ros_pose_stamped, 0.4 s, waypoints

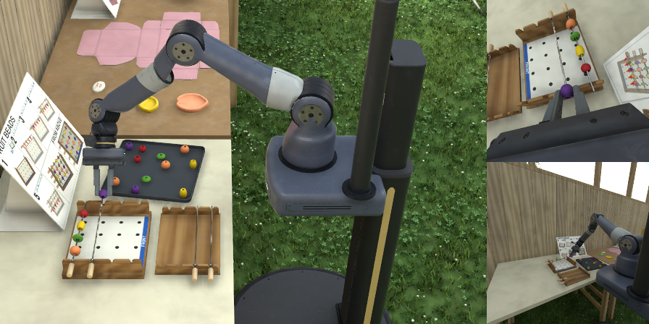R 629 50 84, 0 63 -77, 100 -1 0, 23. Base. Camera 316 1633 1376, -4 -80 -60, -100 3 2
pose: {position: {x: 0.6292, y: 0.0505, z: 0.0844}, orientation: {x: -0.668, y: -0.663, z: -0.238, w: 0.237}}
gripper: {position: 0.0229}
base: {forward: 0.0000, left: 0.0000, turn_left: 0.000}

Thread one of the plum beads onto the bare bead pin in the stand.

pose: {position: {x: 0.6289, y: 0.0822, z: 0.0679}, orientation: {x: -0.663, y: -0.657, z: -0.254, w: 0.254}}
gripper: {position: 0.0000}
base: {forward: 0.0001, left: -0.0001, turn_left: 0.000}
